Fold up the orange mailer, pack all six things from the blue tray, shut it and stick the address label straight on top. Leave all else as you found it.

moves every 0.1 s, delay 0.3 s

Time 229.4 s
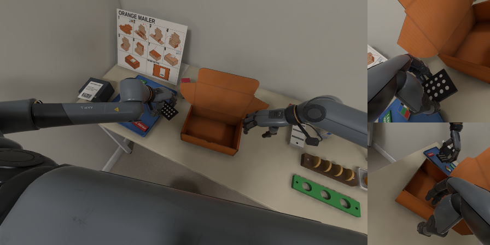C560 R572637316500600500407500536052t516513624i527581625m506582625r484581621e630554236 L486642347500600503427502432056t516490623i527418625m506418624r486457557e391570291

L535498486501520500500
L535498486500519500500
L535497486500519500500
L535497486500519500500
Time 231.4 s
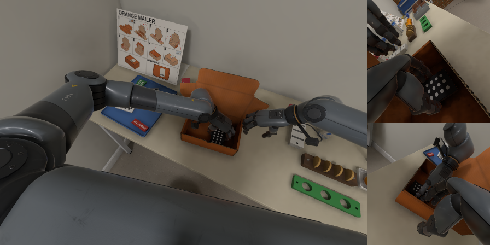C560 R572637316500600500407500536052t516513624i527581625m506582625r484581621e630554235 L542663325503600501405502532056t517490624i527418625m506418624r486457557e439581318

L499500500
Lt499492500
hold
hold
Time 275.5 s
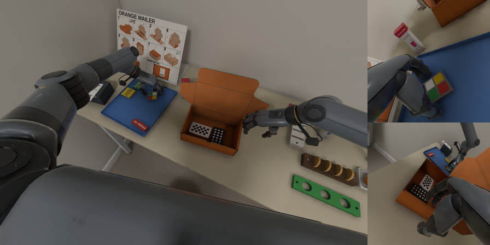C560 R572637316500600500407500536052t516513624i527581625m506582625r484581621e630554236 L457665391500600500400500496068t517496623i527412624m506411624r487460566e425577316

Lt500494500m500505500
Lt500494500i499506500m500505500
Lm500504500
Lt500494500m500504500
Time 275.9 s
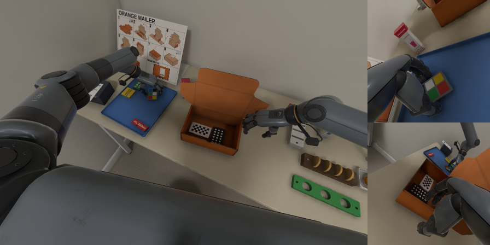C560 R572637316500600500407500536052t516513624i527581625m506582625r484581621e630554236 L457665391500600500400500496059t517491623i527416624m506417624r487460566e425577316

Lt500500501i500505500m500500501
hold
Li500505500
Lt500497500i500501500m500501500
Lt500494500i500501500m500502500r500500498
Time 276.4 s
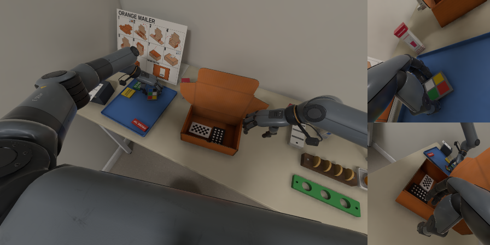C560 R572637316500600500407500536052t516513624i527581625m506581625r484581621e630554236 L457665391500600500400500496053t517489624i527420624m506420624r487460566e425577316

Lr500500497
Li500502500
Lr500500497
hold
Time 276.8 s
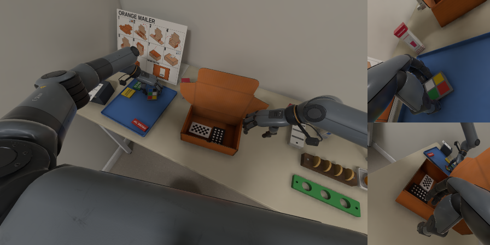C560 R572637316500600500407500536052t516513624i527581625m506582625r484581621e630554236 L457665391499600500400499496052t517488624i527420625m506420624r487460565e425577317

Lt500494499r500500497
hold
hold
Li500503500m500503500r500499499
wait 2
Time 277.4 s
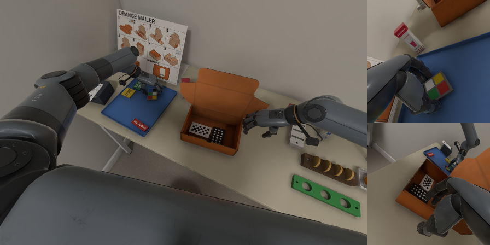C560 R572637316500600500407500536052t516513624i527581625m506582625r484581621e630554236 L457665391500600500400500496052t517488623i527420625m506420624r487460560e425577316

Lt501493500i500504500m500504500r500499499
L499503500t501492500r500499498
Lt501491500m500505500
Lm500505499
L498502500
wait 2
Lt500492499i500505499r500499499
L499501500
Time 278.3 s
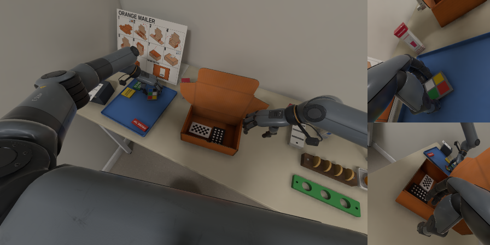C560 R572637316500600500407500536052t516513624i527581625m506582625r484581621e630554236 L457665391500600500400500496051t517487624i527420625m506420624r486457557e425577316

L499500500
L499498500
L499497499
L500495499
L501495500
L500494500
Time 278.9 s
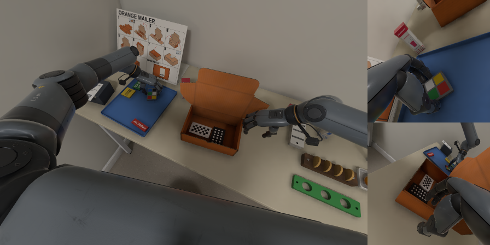C560 R572637316500600500407500536052t516513624i527581625m506582625r484581621e630554235 L457665391499600500400499496051t516488623i527421624m506421624r486457557e424576316

L500492500
L499490500
L500489500
L500490499e493492500
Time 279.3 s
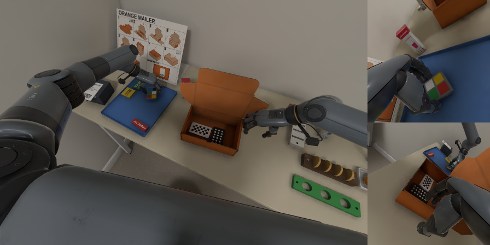C560 R572637316500600500407500536052t516513624i527581625m506582625r484581621e630554235 L457662391499600500400499496051t516488623i527421624m506421624r486457557e422575315

L501494499
hold
hold
hold
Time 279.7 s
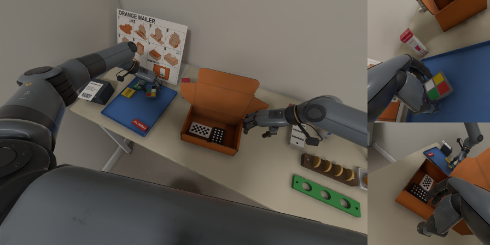C560 R572637316500600500407500536052t516513624i527581625m506582625r484581621e630554236 L457658391499600500400499496051t516488623i527421624m506421624r486457557e419573315

hold
hold
L500499500
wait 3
L500479500
L502460498
L508459488500501500500
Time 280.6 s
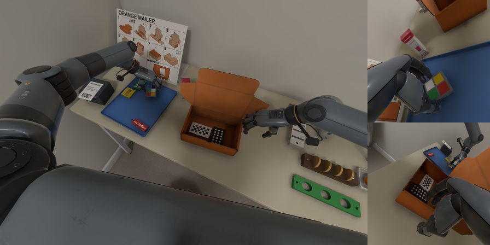C560 R572637316500600500407500536052t516513624i527581625m506582625r484581621e630554235 L457658391499600500400499496051t516488623i527421624m506421624r486457557e419573315

L516472475500503500500e474479489
L523484464500504500500e476482488
L528492458500505499500t501493500i500504501m500504500e479486487
L530496454500505499500t500495500i500503501m500503500
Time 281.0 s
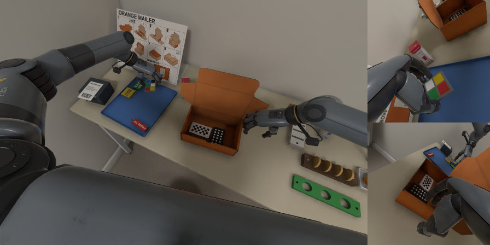C560 R572637316500600500407500536052t516513624i527581625m506582625r484581621e630554236 L461644386499600501400499498045t517484623i526423624m506423624r486457557e409564312

L524497463500504499500t500499501i500503501m500503501r500503510
L513498481t500498501i500505500m500504501
Lt500497501i499506500m500504501
L500500501t500495500i499506500m500505500
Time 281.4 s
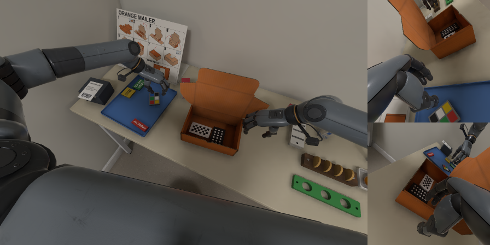C560 R572637316500600500407500536052t516513624i527581625m506582625r484581621e630554236 L472641369500600501400499504034t517477623i526427625m506427624r487458559e401559306

L500500501500500500500t500494500i499506500m500506500
L500500500t500495500i499506500m500506500
Lt500495500i499506500m500505500
Lt500495500i499506500m500506500
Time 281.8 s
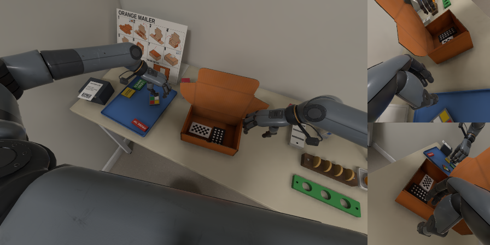C560 R572637316500600500407500536052t516513624i527581625m506582625r484581621e630554235 L473641367500600501400500505023t517473624i525434625m506433625r487460567e400558306

Lt500494500i499506500m500506500
Lt500494500i499506500m500506500
Lt500494500i499507500m500506500
L500500500500499500500t500502499i500496499m500497499
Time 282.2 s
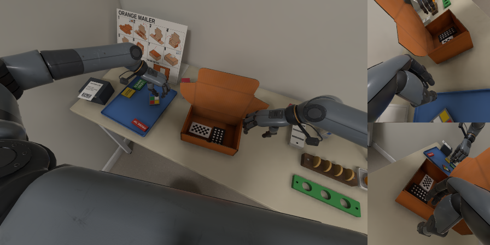C560 R572637316500600500407500536052t516513624i527581625m506582625r484581621e630554236 L473641368500600501400500505009t517467624i524442625m506441625r487460567e400558306

L498502501500493500500t500510499i501487500m500489499
L497504503500488500500t500516500i501485500m500485500
L496505504500486500500t500518500i501487499m500483500
L496505505500486499500t500518500i502484499m500482500
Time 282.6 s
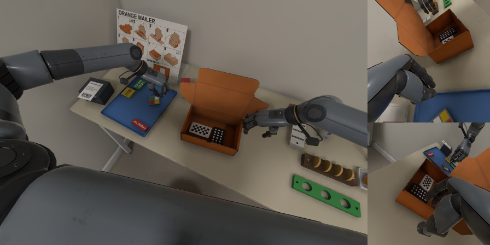C560 R572637316500600500407500536052t516513624i527581625m506582625r484581621e630554236 L473641368500600501400500501009t517466623i525441625m506440624r487460567e400558306

L496505504500486499500t500518500i502480500m500482500
L496505504500485500500t500518500i502479500m500482500
L496505505501485500500t500516500i501484500m500483500
L497504505501486500500t500515499i502483499m500483500
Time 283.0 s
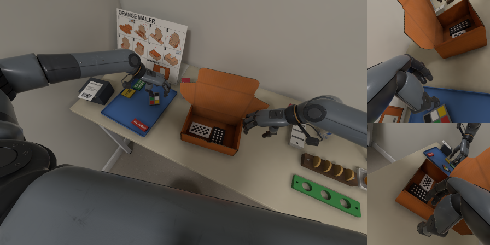C560 R572637316500600500407500536052t516513624i527581625m506582625r484581621e630554235 L471643370500600501402500480054t517488624i527419625m506417624r487460567e398558304

L496505504500486500500t500513498i501487499m500487500
L496505504500486500500
L496505504501485500500
L497505504501485499500e498500498
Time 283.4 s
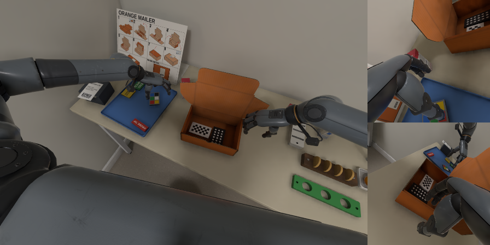C560 R572637316500600500407500536052t516513624i527581625m506581625r484581621e630554236 L470645372500600501409500459096t517509623i529396624m506396625r487460567e397557303

L497505504500486499500e498504497
L497504505500486499500
L497505504500485500500
L496505504501485500500
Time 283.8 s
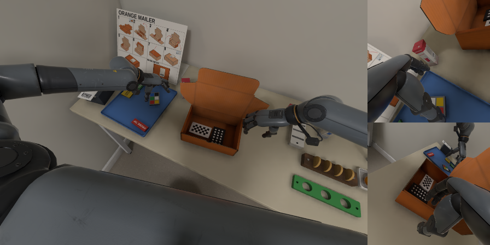C560 R572636316500600500407500536052t516513624i527581625m506581625r484581621e630553236 L468647374500600501420501441096t517512622i529395624m506393625r487460567e395557301

L496505505501485500500
L496505505500486499500
L496505504500486499500
L496505504500485500500
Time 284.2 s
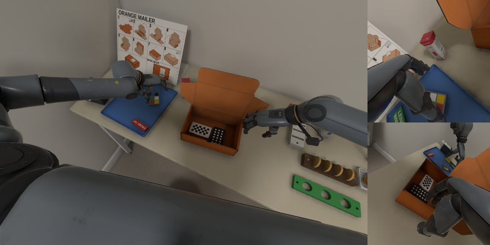C560 R572636316500600500407500536052t516513624i527581625m506582625r484581621e630553236 L467649376500600502435501424096t517512622i529395624m506393625r487460567e394563298

L497505504500485500500
L497505505501486500500
L496505505501486500500
L496505504500486500500
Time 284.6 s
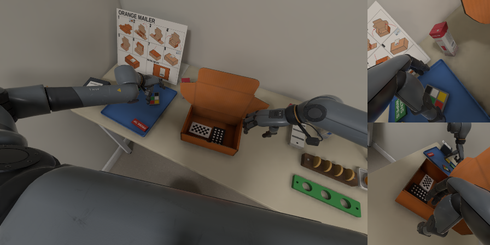C560 R572636316500600500407500536052t516513624i527581625m506582625r484581621e630553235 L465651377500600501452501412096t517512622i529395624m506393625r487460567e395570296

L497505504500486500500
L497505504500486500500
L497505504500486500500
L496504505501485500500
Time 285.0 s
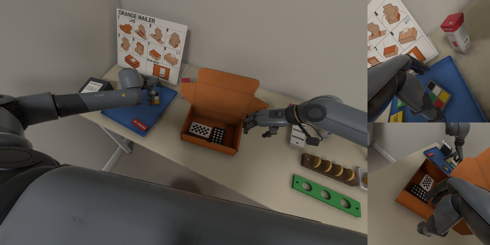C560 R572636316500600500407500536052t516513624i527581625m506581625r484581621e630553236 L464654379500600502472502404096t517512622i529395624m506393625r487460567e396576295

L496505504500485500500e507509502
L497505504500486500500
L497504505500486500500
L497504504500487500500
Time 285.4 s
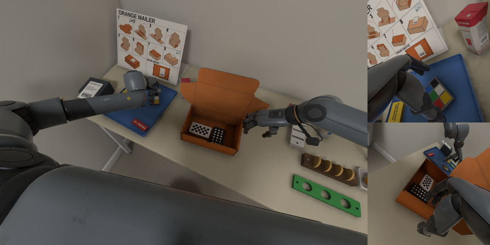C560 R572636316500600500407500536052t516513624i527581625m506582625r484581621e630553236 L462656381500600502494502400096t517512622i529395624m506393625r487460567e399581295

L498502503501492500500
hold
hold
hold
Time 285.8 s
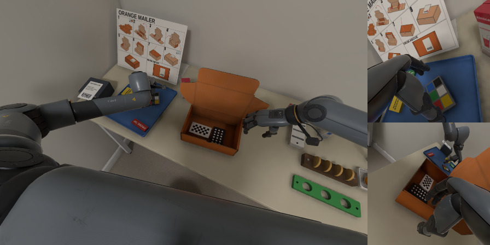C560 R572637316500600500407500536052t516513624i527581625m506582625r484581621e630553235 L461657383500600502511502401096t517512622i529395624m506393625r487460567e402584296

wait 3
L499510499
L499519499
L500522499
L500517500
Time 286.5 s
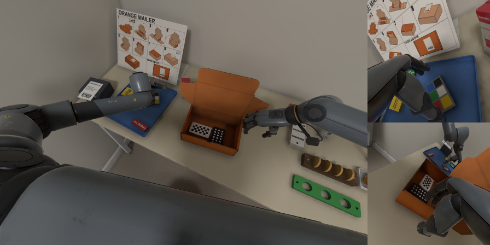C560 R572637316500600500407500536052t516513624i527581625m506582625r484581621e630553236 L461658383500600503511502401096t517512622i529395624m506393625r487460567e402585295

L500510500
L499503500500500500500
hold
hold
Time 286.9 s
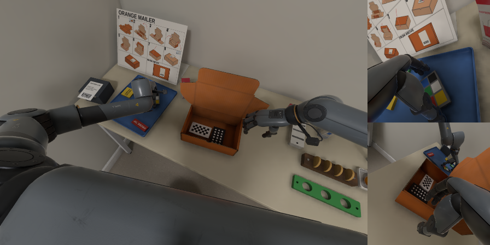C560 R572637316500600500407500536052t516513624i527581625m506582625r484581621e630553235 L461666383500600502511502401096t517513622i529395624m506393624r487460567e404588295

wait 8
Lt500500499
hold
hold
Lt500499500
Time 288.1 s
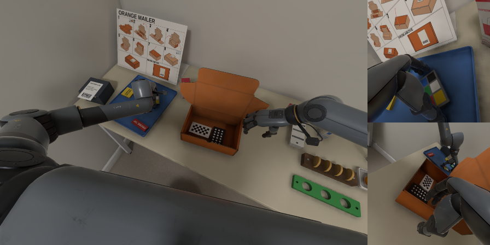C560 R572636316500600500407500536052t516513624i527581625m506582625r484581621e630554236 L461666383500600503511503401096t517513622i529395624m506393624r487460567e404588295

Lt500498501
Lt500497502
Lt500495502
hold
Lm500501501
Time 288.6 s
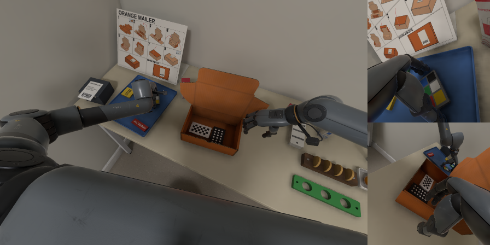C560 R572636316500600500407500536052t516513624i527581625m506582625r484581621e630554236 L461666383500600503511503401096t517512622i529395624m506393624r487460567e404589295

hold
Lt500497500
hold
hold
Lt501498500
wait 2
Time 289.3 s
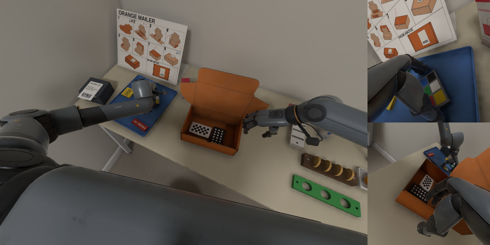C560 R572636316500600500407500536052t516513624i527581625m506582625r484581621e630554236 L461666383500600503511503401096t517509622i529395624m506393625r487460567e404588295

Lt501498501
hold
Li500501500m500502500
Lt500489503i500505501m500505500
L500504500t499489502
Lt499491501i500502499m500505500
L499505500m500505500
Lm500505500
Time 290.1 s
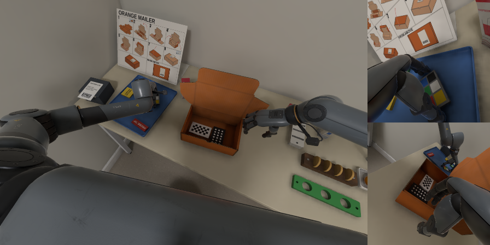C560 R572636316500600500407500536052t516513624i527581625m506582625r484581621e630554236 L461665383500600502511502401091t517507623i528403626m506395625r487460567e404588295

Lt501492501i500503499m500505500
Li500505500m500506500
Li499506500m500506500
Lt500497501i500501501m500506501
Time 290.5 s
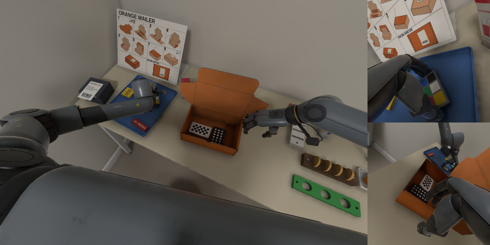C560 R572636316500600500407500536052t516513624i527581625m506581625r484581621e630554236 L461665383500600502511502401087t516505623i528404625m506399624r487460567e404588296

Lm500506501
Lm500506501
Lt501497501i500499500
Li500498499m500505500
Lt501498500m500505500
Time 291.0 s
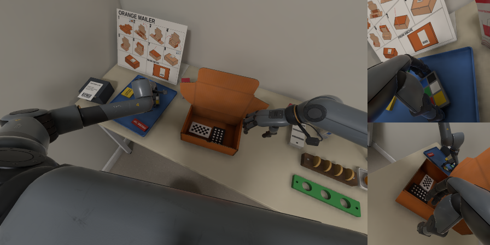C560 R572636316500600500407500536052t516513624i527581625m506582625r484581621e630554236 L461665383500600502511502401085t516506623i528406625m506404624r487460567e404588295

Li500499500m500501500
Lt500494501i500502500m500502500r500500499
Lt500492502i500503501r500500497
Lt500491502m500503501
Lt501490501i500503500m500504500r500500497
Lm500505500r500500497
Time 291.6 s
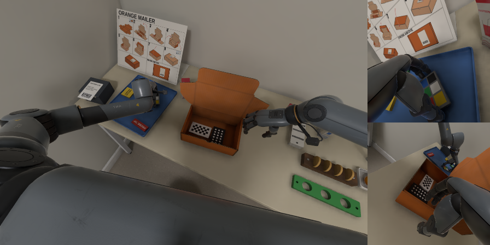C560 R572636316500600500407500536052t516513624i527581625m506582625r484581621e630554236 L461665383500600502511502401084t516506623i528405625m506406624r487460566e404588295

Li500502500r500500497
L499504500i500502500r500500497
Lt501490501m500505500
hold
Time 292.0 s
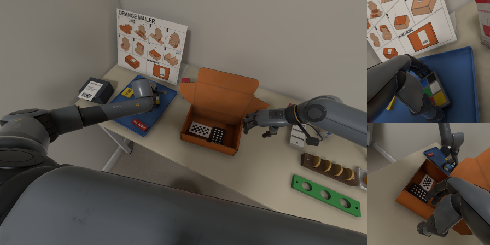C560 R572636316500600500407500536052t516513624i527581625m506582625r484581621e630554236 L461665383500600502511502401082t516505623i528407625m506406624r487460561e404588296

Lt500489502i500503501r500499498
L499503499
hold
hold
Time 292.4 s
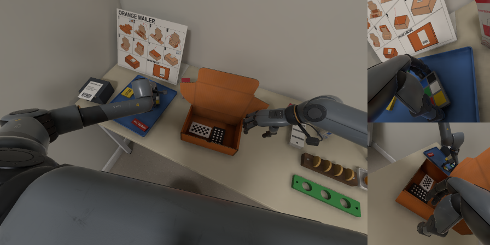C560 R572636316500600500407500536052t516513624i527581625m506582625r484581621e630554236 L461665383500600502511502401082t516505623i528407625m506407624r487459559e404588296

hold
L499502500
L499501500
L499500500
L499498500
L499497500
L499495500
L500494500
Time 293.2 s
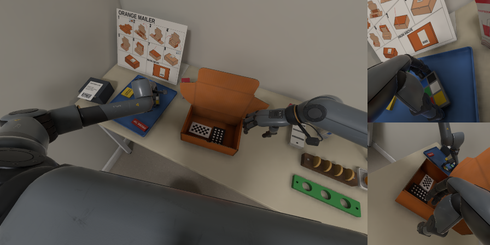C560 R572636316500600500407500536052t516513624i527581625m506582625r484581621e630553236 L461665383500600502511502401081t516504623i528406625m506406624r487459558e404588295

L500493500
L501491500e497493503
L500490500
L500489500
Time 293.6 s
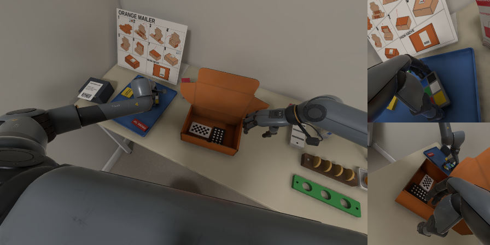C560 R572636316500600500407500536052t516513624i527581625m506581625r484581621e630553236 L461663383500600502511502401081t516504623i528406625m506406624r487459558e403587295

L500492500
L500496500
hold
hold
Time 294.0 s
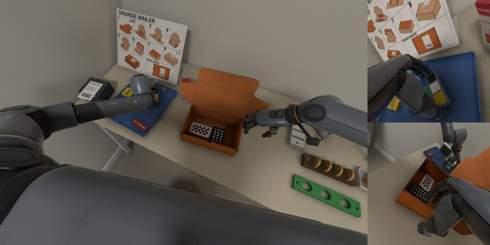C560 R572636316500600500407500536052t516513624i527581625m506582625r484581621e630553235 L461659383500600502511502401081t516504623i528406625m506406624r487459558e402585295

L500490500
L500478499
L501466498500501500500
L504463494500504500500
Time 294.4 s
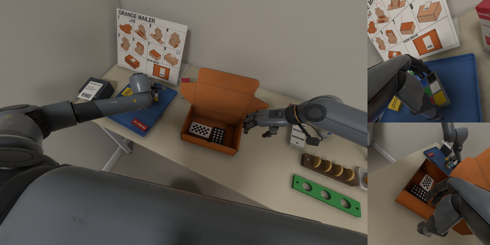C560 R572636316500600500407500536052t516513624i527581625m506582625r484581621e630553235 L461657383500600502511502401081t516504623i528406625m506406624r487459558e401584295

L509473485500509501500
L514486475500515501500
L516494470500518501500e487485492
L517496469500519500500
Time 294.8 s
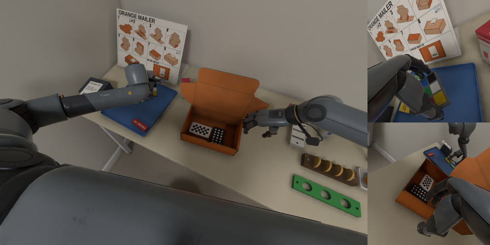C560 R572636316500600500407500536052t516513624i527581625m506581625r484581621e630553235 L463644380500600503504503400081t516503623i528406625m506406624r487459558e397578295

L518497468499519500500
L518497468499519500500
L518496469500519500500
L518496469500519500500
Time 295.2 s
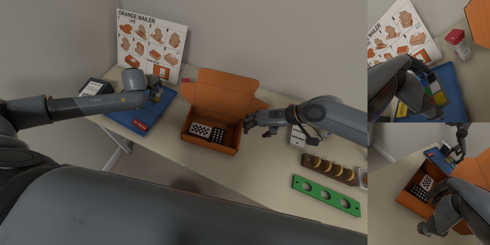C560 R572637316500600500407500536052t516513624i527581625m506582625r484581621e630554236 L470642367499600503477503403081t516503623i528406625m506406624r487459558e392572291

L517496469500519501500
L518496469500519501500t501491501i500504500m500506501r500499500
L518497469499519500500
L518496470499519500500
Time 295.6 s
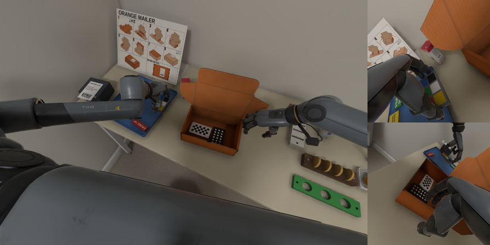C560 R572637316500600500407500536052t516513624i527581625m506582625r484581621e630554236 L478640353499600503451503413081t516503623i528406625m506406624r487459558e389569289

L519496472500518500500
L522497474500519500500
L525498478500519500500
L527498483500519500500
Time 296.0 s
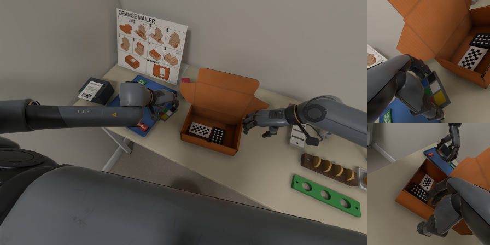C560 R572637316500600500407500536052t516513624i527581625m506581625r484581621e630554236 L486639341500600504429502430081t517504623i528406625m506407625r487458558e388566288

L530499487500519500500
L533500490500519500500e519503524
L534500493500519500500e523502527
L535500494500519500500e525502527
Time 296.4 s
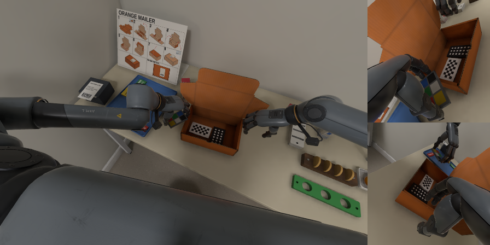C560 R572637316500600500407500536052t516513624i527581625m506582625r484581621e630554236 L497638333501600504412502453081t517504623i528406625m506407625r487458558e392568294

L535500494501518500500e527502526
L535500494501518500500e529501525
L535500494500519500500
L535500495500519500500
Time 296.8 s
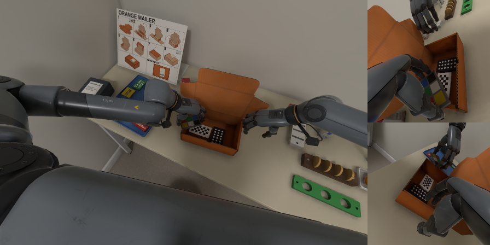C560 R572637316500600500407500536052t516513624i527581625m506582625r484581621e630554235 L512638330501600504402502479081t517504623i528406625m506407625r487458558e403569305

L535500495501519500500
L535500494501519500500
L535501494500518500500
L533505495500517500500
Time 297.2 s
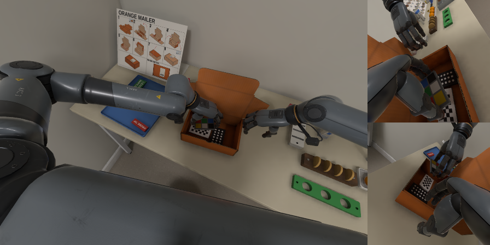C560 R572637316500600500407500536052t516513624i527581625m506582625r484581621e630554235 L527639328502600504400502508081t517504623i528406625m506407625r487458558e417568316

L521521497499511500500
L509539499499505500500
L501546500498501500500e513521496
L499543500498500500500e511518495
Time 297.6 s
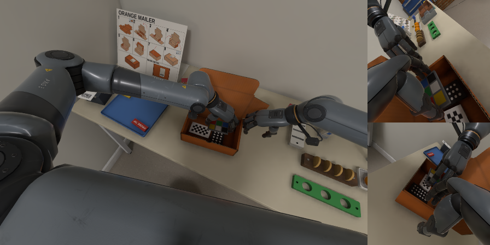C560 R572637316500600500407500536052t516513624i527581625m506582625r484581621e630554236 L540643326503600504405502531081t517504623i528406625m506407625r487458558e432569322

L499532501
L499523500
L500511500
hold
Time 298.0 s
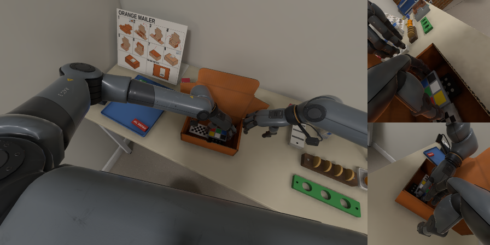C560 R572637316500600500407500536052t516513624i527581625m506582625r484581621e630554235 L541661325502600501405502532081t517504623i528406625m506407625r487458558e438577320

hold
hold
Lt500495501i500502500m500503500
L500500500t500501500i500501500m500501500
